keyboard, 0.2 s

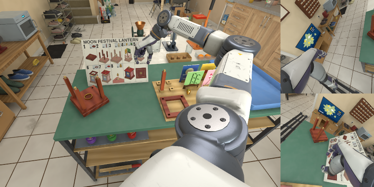R 13 379 635, -1 100 -8, -100 0 7, 25, tips 15 19 124, 15 74 125, 6 44 75, -10 40 66, -21 39 60. L -472 344 193, 0 100 0, 81 0 -58, 96, tips 15 12 123, 21 -106 124, 4 -106 125, -13 -107 122, -28 -104 102. Base. Head -54 44. Camera 618, 0 69 72, 100 0 0

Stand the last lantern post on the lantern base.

R> d47 f1 w8 k3 q5
